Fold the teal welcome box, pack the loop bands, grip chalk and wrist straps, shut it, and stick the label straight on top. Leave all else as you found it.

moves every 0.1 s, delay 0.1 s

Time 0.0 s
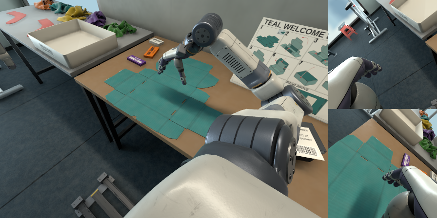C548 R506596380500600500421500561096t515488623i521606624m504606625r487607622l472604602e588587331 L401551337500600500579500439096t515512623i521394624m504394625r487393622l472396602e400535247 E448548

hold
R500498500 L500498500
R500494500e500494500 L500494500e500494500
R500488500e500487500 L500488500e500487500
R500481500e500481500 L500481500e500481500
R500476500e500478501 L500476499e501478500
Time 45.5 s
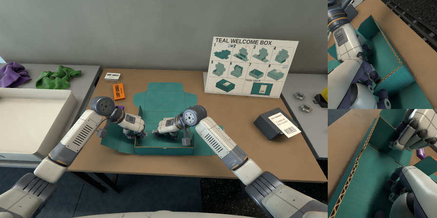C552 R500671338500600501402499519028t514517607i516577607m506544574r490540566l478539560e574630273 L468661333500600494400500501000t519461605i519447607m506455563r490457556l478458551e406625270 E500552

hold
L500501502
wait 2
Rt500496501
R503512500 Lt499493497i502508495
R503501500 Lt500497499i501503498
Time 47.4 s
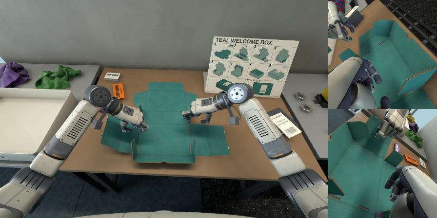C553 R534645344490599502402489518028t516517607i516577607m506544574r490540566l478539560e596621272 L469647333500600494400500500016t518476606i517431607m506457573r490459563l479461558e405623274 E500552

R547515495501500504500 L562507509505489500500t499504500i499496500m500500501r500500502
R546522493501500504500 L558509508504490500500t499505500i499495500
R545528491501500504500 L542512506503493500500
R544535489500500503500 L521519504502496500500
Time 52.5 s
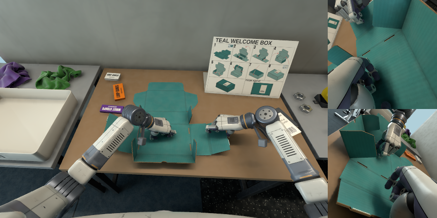C552 R556662338475597505405474518029t516517607i516577607m506544574r490540566l478539560e604622255 L496671338501600501401501484028t516483606i516424607m506457574r490460566l478461560e424631272 E500552

R481465503500505502500
R475465504500506503500 Li499497503
R470465503500506503500 Lt501502501
R463471504500506503500
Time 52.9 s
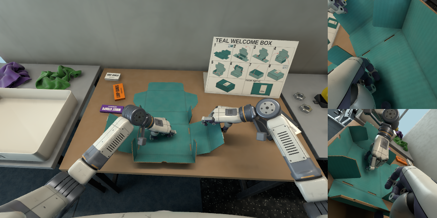C552 R547646338473596507407472524029t516517607i516577607m506544574r490540566l478539560e604622256 L497671338500600501401501483028t516483607i516424607m506457574r490460566l478461560e424631272 E500552

R459480504501506503500 Lt501502500
R453489504501505503500 Li499496502
R449495504501505503500
R455498503 Lt501501500i499495502
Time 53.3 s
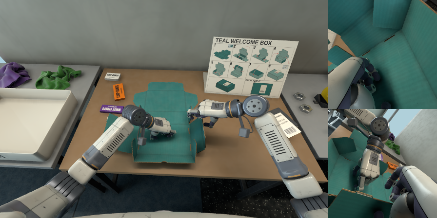C552 R532638339470595510410469530029t516517607i516577607m506544574r490540566l478539560e598625259 L497671338500600502401501483028t516483607i516424607m506457574r490460566l478461560e424631272 E500552

R470499503500502502500
R499499508500499501500t500503500i500497500l501500499
R525500512499496499500t500504499i500496499m500500497r500500498l501500498e508494508 Li499495503
R542502519499493497500r500500497l501500497
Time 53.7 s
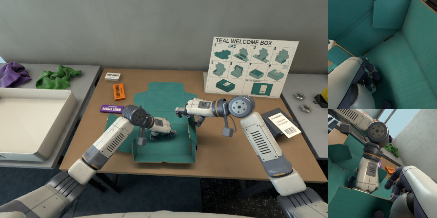C552 R522636341469594511411467532027t516518607i516576607m506544574r490540566l479539559e592628262 L497671338501600502401501484028t516483606i516423607m506457574r490460566l478461560e424631272 E500552

R544504523499492496500t500499500i500501500m500500502r500500501l500500501
R541508529498491494500m500500503
R536511533498490493500m500500503r500500502
R527511539498490492500 Lt502502501
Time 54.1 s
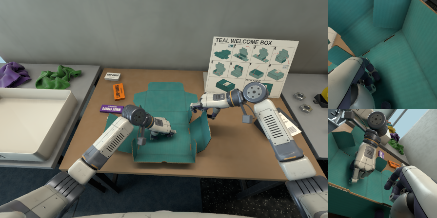C552 R538638349474596506406473522027t516518606i516575607m506544574r490540566l479539559e598622269 L497671338501600502401501484028t516483606i516423607m506457574r490460566l478461560e424631272 E500552

R518508542498491491500t500501500
R509507538499492490500t500503500i500498500m500500499r500500499l500500499 Li499494503
R501508530499493490500t501506499i501494499m500500497r500500497l500500498
R490512522501494490500t501510498i501490497l501500497
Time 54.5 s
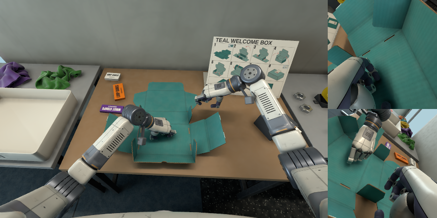C552 R545641363484599502402483511026t516519606i516575607m506544574r490540566l479539559e595613286 L497671338501600501401501484028t516483607i516424607m506457574r490460566l478461560e424631272 E500552

R479515517502495491500t501500500i500499500m500500501r500500501l500500501
R467520513504496492500t500503500i500497500m499500500r500501500l500500501
R461521510505497493500t500497501i499503502m500500502r500500502l500500502
R470515506504498495500 Lt501503500
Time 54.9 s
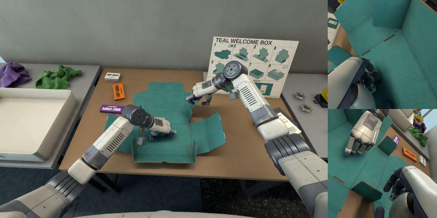C552 R538646369496600504400496504018t517524606i517570606m506544573r490540565l479539559e587610294 L497671338500600501401501484028t516483607i516424607m506457574r490460566l478461560e424631272 E500552

hold
hold
Lt501503501i499493503
hold
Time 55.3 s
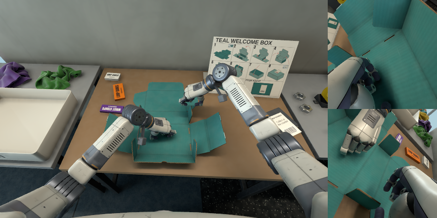C552 R531649371500600507400500502020t517523606i517571607m506544574r490540566l479539559e582611296 L497671338501600502401501484028t516483606i516424607m506457574r490460566l478461560e424631272 E500552

R500502502
Li498493503
R500503503
hold
Li498492503
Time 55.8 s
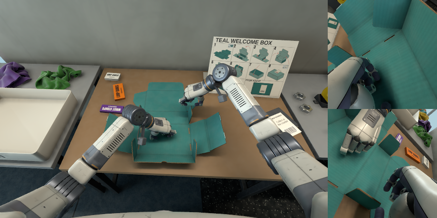C552 R530650371500600507400500502020t517523606i517571607m506544574r490540566l479539559e582611296 L497670338501600502401501484028t516483607i516424607m506457574r490460566l478461560e424631272 E500552

hold
R501502502 Lt501502501
hold
R500505502t500501500i500499500
R499514502t500504499i500496499m500500499r500501499l500500499
R498521502t501505500i501495500m499500500r499500500l501500500
R499521502t500501500i500499500m499500500l501500500
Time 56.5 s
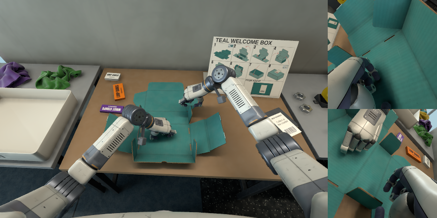C552 R530653371500600507400500502016t517525606i517569607m506544574r490540565l479539559e582612296 L497670338501600502401501484028t516483607i516423608m506457574r490460566l478461560e424631272 E500552

R499514502t500503499i500497499m500500499r500500499l500500499
R500509501t500499500i500499500m501500500r500500501l500500501
Rt500502499i500495499m501500499r500500499l500500499
R500502502t500499501i500500501m500500501r500500501l500500501 Lt500502501
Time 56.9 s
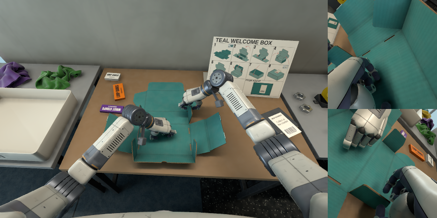C552 R530658371500600507400500502013t517527606i517566607m506543573r490540566l479539559e580613295 L497670338501600502401501484028t516483607i516423608m506457574r490460566l478461560e424631272 E500552

R500501502t500504500i500497500m500500499r500500499l500500499
Rt500501501i500500501m500500501r500500501l500500501
Rt501504499i501496499m500500499r500500499l501500499
Rt501500500i500499500m500500501r500500501l501500501
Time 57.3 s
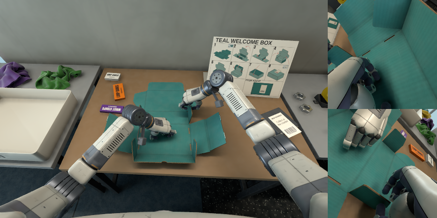C552 R530657371500600507400500502010t517529606i518564607m506543573r490540565l478539559e580613295 L497670338501600502401501483028t516483607i516423608m506457574r490460566l478461560e424631272 E500552

Rt500503499i500496499m500500499r500501499l500500499
Rt500502501i500500501m500500501r500500501l500500501
Rt500503499i500497499m500501500r500500499l500500499 Lt499502501
Rt500500501i500499501m500500501r500500501l500500501
Rt500501499i500498499 Li499493503
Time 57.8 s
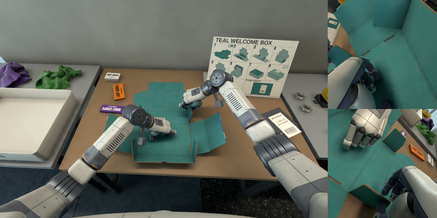C552 R530657371500600507400500502005t518533605i518561607m506544573r490540565l479539559e580613295 L497670338501600501401501483029t516483607i516423608m506457574r490460566l478461560e424631272 E500552

Rt500501501i500500501 Lt499501501
Rt500502499i500498499l501500500
Rt500501501i500499501
Rt500502499i500498499
Rt501506498i501495498m500500498r500500497l500500498
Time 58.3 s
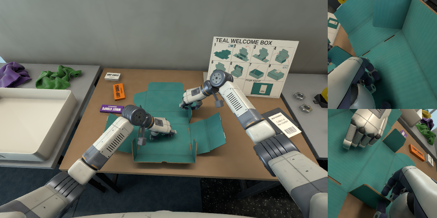C552 R530657371500600507400500502003t518534606i518559608m507543574r490540566l479539560e580613295 L497670338501600502401501483028t515483607i516422608m506457574r490460566l478461560e424631272 E500552

Rt501510495i502491495m500500497l500500497
Rm500500497r500500497l501500497
Rt501508497i501496499m500500497r500500497l501501497 Lt498502501i499494503
Rt501509496i500497500m500500497r500500497
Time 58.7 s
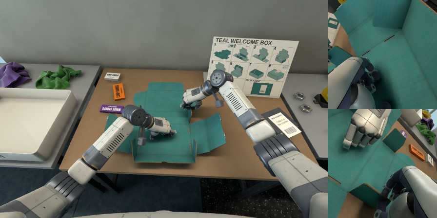C552 R530657371500600507400500502000t518537605i520552604m506544572r490540563l479539557e580613295 L497670338501600501401501483028t515483607i516422608m506457574r490460566l478461560e424631272 E500552

Rm500500497r500500497l500500498
Rt501509495i501495498m500500497r500500497l500500498
R501501500501500500500t500506497i500497499m500500497l500500498
R501497494504500500500t500504498i500498500m500500497r500501497l500501498
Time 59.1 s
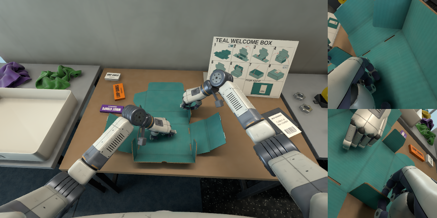C552 R530657371500600507400500502000t518538606i520553605m507544568r490540559l479540554e580613295 L497670338501600502401501483029t515483607i516422608m506457574r490460566l478461560e424631272 E500552

R500493488507500500500t500505498i500497499m500500497l500501498
R500492482510500500500t501506497i501496498m500500497 Li499495503
R500494479511500500500t501507497i501495497r499501499l500501499
R500497475512500500500t502507496i501493496m500501498 Lt498501501
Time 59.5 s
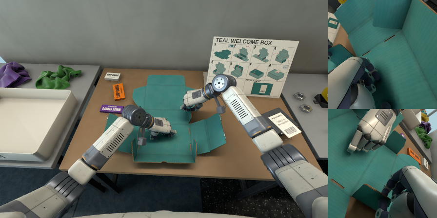C552 R530654366500598518400500502000t517539606i519553606m507545564r490541557l478541551e585616289 L497670338501600501401501483029t515483607i516423608m506457574r490460566l478461560e424631272 E500552

R500500473512500500500t502508496i501492495r500502499
R500504471512500500500t503509495
R500508472512499499500t503510495i502490494
R500512473513499499500
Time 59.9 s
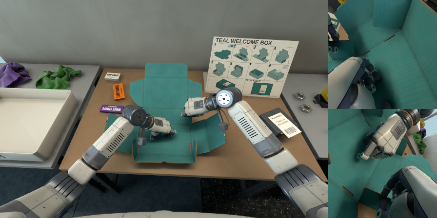C552 R530653356500594535400500502000t516539606i519553606m507545562r490543556l478541551e593621276 L497670338501600502401501483029t515483607i516423608m506457574r490460566l478461560e424631272 E500552

R500516476512500500500
R500518479511500500500
R501519483510500500500
R501519487509500499500 Lt498501501
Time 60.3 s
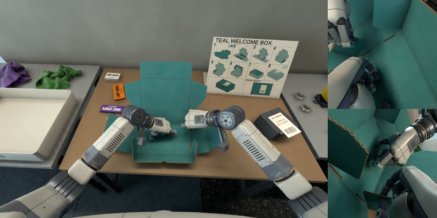C552 R529657347501586551400500502000t517539606i520553606m507546562r490543556l478541551e598624261 L497670338501600502401501483028t515483607i516423608m506457574r490460566l478461560e424631273 E500552

R501518491507500499500
R501513496 Li499496502
R501508500501500500500
R501505503
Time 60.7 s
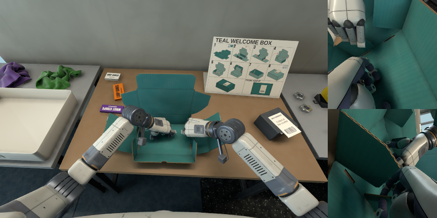C552 R529660343501581558400500502000t517539606i520553606m507546562r490543556l478541551e600626253 L497670338501600502401501483028t515483607i516422608m506457574r490460566l478461560e424631272 E500552

hold
L499513499
L499499499
Rt502509496i501490493 L499482499
L500466501t500501500i500498502
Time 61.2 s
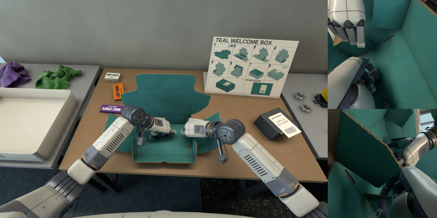C552 R529660343501581558400500501000t517539606i520553606m507546562r490543556l478541551e600626252 L496670338500600501401500483029t514483607i516421608m506457574r490460566l478461560e424631272 E500552

L500458501t502499499i501504499
L492457495504499501500t503497499i501506498
L481459488510497502500t502496499
L467462480515496503500t501496500i500503499e467500476
